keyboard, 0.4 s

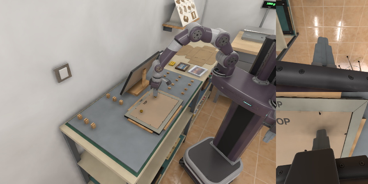R 125 709 877, 0 100 0, 39 0 92, 0. L 555 578 417, 1 100 1, 69 0 -72, 0. Base. Camera 758, 0 62 79, 100 0 0

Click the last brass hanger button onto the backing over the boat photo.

R> d1 f11 L> d1
